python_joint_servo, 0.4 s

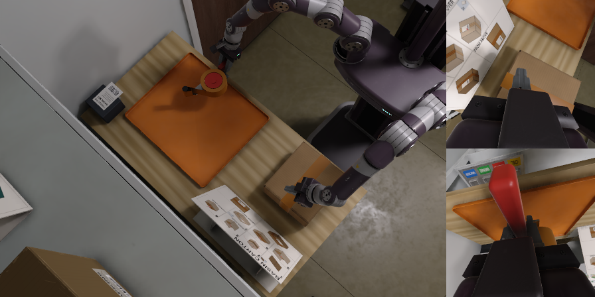R joints 57 47 12 90 -130 -28 -103, 389 -553 967, 41 3 -91, -2 100 2, 26. L joints -6 53 8 74 -121 -43 71, 606 4 1031, 21 -61 -77, -94 -34 1, 0. Torso joints 805. Base. Camera 947 154 2649, -17 -26 -95, -70 71 -7
right.servo_j([1.001, 0.823, 0.215, 1.568, -2.264, -0.483, -1.795])
right.gripper.move(0.026)
left.servo_j([-0.099, 0.927, 0.135, 1.294, -2.111, -0.745, 1.243])
left.gripper.move(0.000)
torso.move(0.805)
base.move(0.000, 0.000, 0.000)

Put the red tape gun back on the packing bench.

right.servo_j([1.006, 0.816, 0.221, 1.570, -2.244, -0.488, -1.816])
right.gripper.move(0.000)
left.servo_j([-0.098, 0.925, 0.137, 1.297, -2.109, -0.745, 1.240])
base.move(0.032, -0.112, 0.006)
